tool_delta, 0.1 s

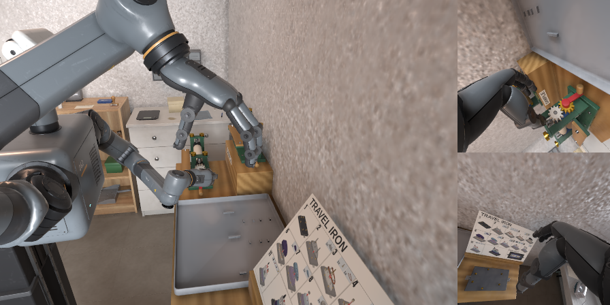R -19 185 402, 0 100 0, 98 0 -22, 96, tips 17 -13 122, 29 106 123, 6 107 125, -18 107 121. L -111 615 1034, -15 28 95, -98 -17 -10, 59, tips 16 -9 124, 27 -85 125, 6 -85 125, -13 -40 67. Base. Camera 775, 0 44 90, 100 -1 0

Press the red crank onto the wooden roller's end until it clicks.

R500500500t500500500r500500500 L493502493500500500501t500500500i500500500m500500500r500500500 B500500500
